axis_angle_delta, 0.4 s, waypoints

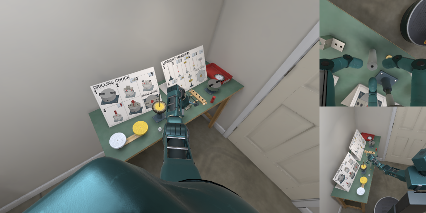R 545 343 89, 1 1 -100, -99 15 -1, 44, tips 0 -31 137, 26 15 137, -27 15 138. Base. Head 46 52. Camera 82 54 825, 42 44 -79, 72 -69 0

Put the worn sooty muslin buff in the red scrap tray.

position: -0.9 -0.2 2.9; rotation: 0.67 -0.69 -0.27 1.5; gripper: 9.4; thumb: 0.0 -2.5 1.5; index: 2.4 1.4 1.5; middle: -2.3 1.3 1.5
base: 0.0 0.0 0.0
